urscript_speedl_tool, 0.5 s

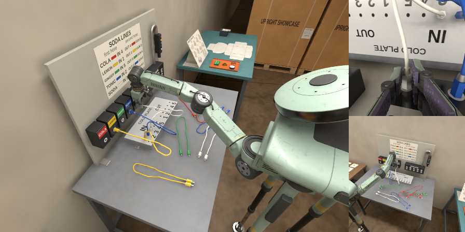R -218 714 922, -7 97 25, -35 21 -91, 14. Base. Camera 915, -1 66 75, 100 1 0

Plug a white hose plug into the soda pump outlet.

speedl(in_tool([0.000, -0.001, 0.000, -0.01, 0.02, 0.00]), a=5)
rq_move(196)
set_base([0.000, 0.000, 0.000])
